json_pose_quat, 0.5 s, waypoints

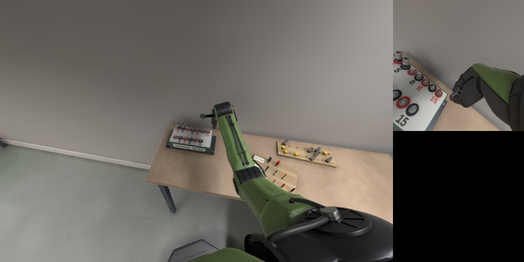R 650 -290 150, 3 -1 -100, 93 -35 3, 7, tips 15 36 124, 24 56 125, 7 58 126, -10 43 56. Base. Head -17 49. Camera 125 -24 755, 63 -19 -75, -30 -96 0
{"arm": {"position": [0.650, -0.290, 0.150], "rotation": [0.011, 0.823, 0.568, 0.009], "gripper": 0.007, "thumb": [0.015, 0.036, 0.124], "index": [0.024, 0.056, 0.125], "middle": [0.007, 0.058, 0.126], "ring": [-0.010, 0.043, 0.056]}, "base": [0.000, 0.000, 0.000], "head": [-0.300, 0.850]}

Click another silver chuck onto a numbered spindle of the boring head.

{"arm": {"position": [0.650, -0.290, 0.151], "rotation": [0.014, 0.823, 0.568, 0.009], "gripper": 0.000, "thumb": [0.017, 0.050, 0.119], "index": [0.022, 0.051, 0.123], "middle": [0.006, 0.048, 0.120], "ring": [-0.010, 0.042, 0.057]}, "base": [0.020, 0.002, 0.168], "head": [-0.297, 0.850]}
